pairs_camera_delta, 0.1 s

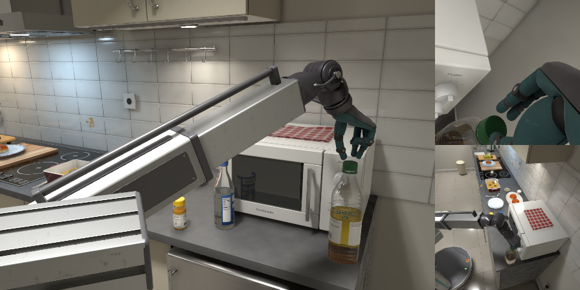R 341 22 883, 2 97 25, 94 -11 33, 24, tips 15 28 122, 24 67 123, 6 67 123, -9 32 78, -18 32 70. Camera 565, -2 -96 -27

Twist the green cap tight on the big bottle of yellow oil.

position x=+1 y=+1 z=-1 rotation rx=-0.5 ry=-24.1 rz=-6.6 grip=+1 thumb thumb_x=+0 thumb_y=+0 thumb_z=+0 index index_x=+0 index_y=+0 index_z=+0 middle middle_x=+0 middle_y=+0 middle_z=+0 ring ring_x=+0 ring_y=+0 ring_z=+0 little little_x=+0 little_y=+0 little_z=+0
